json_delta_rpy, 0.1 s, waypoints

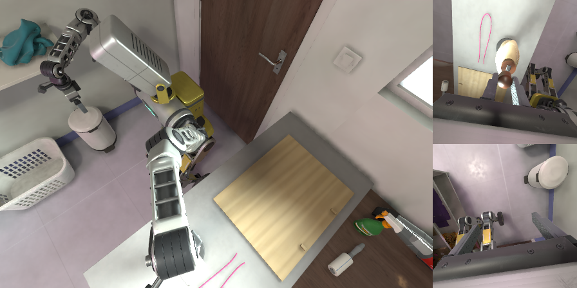R 328 -332 962, 0 0 -100, 0 -100 0, 110. L 322 529 1249, -1 0 -100, 2 -100 0, 28. Base. Camera 294 549 1827, -35 -30 -89, -75 66 8

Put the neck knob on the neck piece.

{"right": {"position": {"x": -0.9, "y": 0.2, "z": 0.3}}, "left": {"position": {"x": 11.8, "y": -6.0, "z": -4.0}, "rotation": {"roll": -0.2, "pitch": -0.4, "yaw": 0.0}, "grip": 0.00}, "base": {"forward": -0.6, "left": 0.1, "turn_left": 0.0}}
